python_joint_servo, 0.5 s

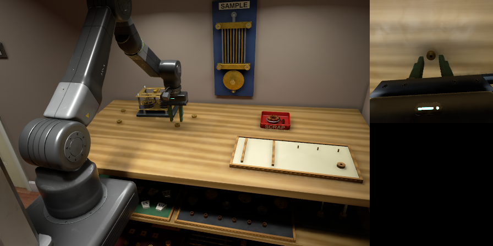R joints 4 57 73 0 49 -8, 632 -104 41, 0 0 -100, -7 100 0, 34. Torso joints 533. Base. Camera -381 -472 592, 84 27 -47, 27 -96 -8
arm.servo_j([0.066, 0.999, 1.282, -0.004, 0.857, -0.134])
arm.gripper.move(0.034)
torso.move(0.533)
base.move(0.000, 0.000, 0.000)

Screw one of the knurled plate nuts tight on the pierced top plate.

arm.servo_j([0.067, 1.038, 1.282, -0.004, 0.819, -0.135])
